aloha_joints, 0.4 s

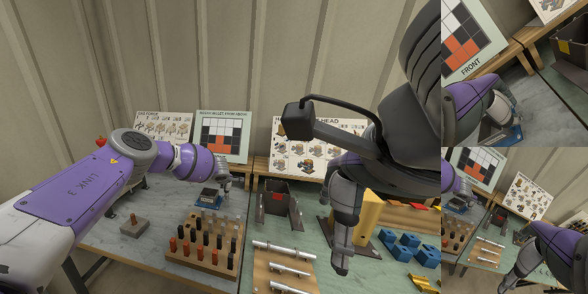R joints 151 29 -81 125 -93 98 -84, 409 -17 1103, 0 0 -100, 100 0 0, 96, tips 15 -12 123, 21 106 124, 4 106 125, -13 107 122. L joints -48 144 48 69 70 -38 71, 704 299 837, 5 3 -100, -95 -30 -5, 13, tips 15 -27 124, 15 -67 126, 6 -43 74, -10 -40 66. Torso joints 360. Base. Camera 188 46 1280, 82 46 -34, 49 -87 0
[-0.834, 2.521, 0.842, 1.199, 1.215, -0.665, 1.232, 0.13, 0.015, -0.027, 0.124, 0.015, -0.067, 0.126, 0.006, -0.043, 0.074, -0.010, -0.040, 0.066, 2.628, 0.508, -1.420, 2.189, -1.618, 1.709, -1.473, 1.00, 0.015, -0.012, 0.123, 0.021, 0.106, 0.124, 0.004, 0.106, 0.125, -0.013, 0.107, 0.122, 0.360, 0.000, 0.000, 0.000]

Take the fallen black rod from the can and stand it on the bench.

[-0.799, 2.437, 0.847, 1.193, 1.366, -0.552, 0.809, 0.09, 0.015, -0.030, 0.124, 0.015, -0.064, 0.126, 0.006, -0.043, 0.074, -0.010, -0.040, 0.065, 2.628, 0.508, -1.420, 2.189, -1.618, 1.709, -1.473, 1.00, 0.015, -0.012, 0.123, 0.021, 0.106, 0.124, 0.004, 0.106, 0.125, -0.013, 0.107, 0.122, 0.360, 0.000, 0.000, 0.000]
